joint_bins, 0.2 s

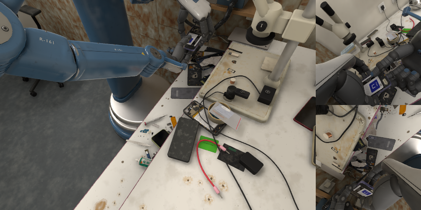R joints 72 57 -128 121 -17 10 -118, 417 -52 252, 1 100 10, -6 10 -99, 45, tips 21 34 176, 33 99 178, 8 100 178, -14 57 93, -30 55 84. L joints -16 -3 -39 137 -32 -92 23, 416 -4 256, 0 0 -100, -100 0 0, 70, tips 21 -20 177, 33 -112 178, 9 -111 177, -14 -60 80, -31 -60 72. Torso joints 540. Camera 739 -696 797, -38 46 -80, 83 54 -9

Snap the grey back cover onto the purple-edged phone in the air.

128 129 128 128 128 129 128 83 128 128 128 128 128 128 128 128 128 128 128 128 128 128 128 128 128 128 128 128 128 128 103 128 128 128 128 128 128 128 128 128 128 128 128 128 128 128 128
